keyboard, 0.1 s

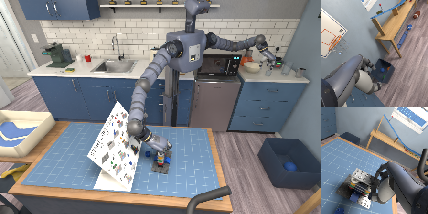R 2 675 570, 9 98 18, 98 -5 -20, 16, tips 16 25 107, 18 67 109, 6 45 62, -10 43 56, -22 42 51. L 806 472 1180, 1 100 0, -82 0 58, 27, tips 15 -18 124, 15 -75 126, 6 -43 74, -10 -40 66, -21 -39 60. Base. Camera 819, 0 57 82, 100 1 0

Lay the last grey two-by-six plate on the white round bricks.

R> f3 s1 x15 thumb -1 -1 0
